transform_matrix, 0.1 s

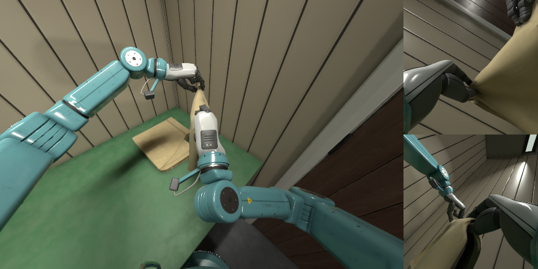R 456 1 326, 93 7 -37, 37 2 93, 1, tips 15 36 126, 21 52 126, 9 53 127. L 628 9 326, 36 -48 -80, -4 85 -52, 0, tips 16 -41 123, 16 -58 125, 6 -45 63. Base. Head 0 45. Camera 150 0 563, 71 0 -71, 0 -100 0
right matrix: -0.070 0.366 0.928 0.456 0.997 0.019 0.068 0.001 0.007 0.930 -0.366 0.326; gripper: 0.001; thumb: 0.015 0.036 0.126; index: 0.021 0.052 0.126; middle: 0.009 0.053 0.127
left matrix: -0.933 -0.044 0.357 0.628 -0.222 0.851 -0.476 0.009 -0.283 -0.523 -0.804 0.326; gripper: 0.000; thumb: 0.016 -0.041 0.123; index: 0.016 -0.058 0.125; middle: 0.006 -0.045 0.063
base: 0.000 0.000 0.000
head: -0.002 0.786

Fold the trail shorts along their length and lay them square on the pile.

right matrix: -0.070 0.366 0.928 0.456 0.998 0.019 0.068 0.001 0.007 0.930 -0.367 0.326; gripper: 0.000; thumb: 0.019 0.075 0.107; index: 0.019 0.030 0.114; middle: 0.005 0.037 0.119
left matrix: -0.933 -0.043 0.357 0.627 -0.222 0.850 -0.477 0.009 -0.283 -0.524 -0.803 0.326; thumb: 0.019 -0.067 0.110; index: 0.021 -0.029 0.110
head: -0.004 0.786
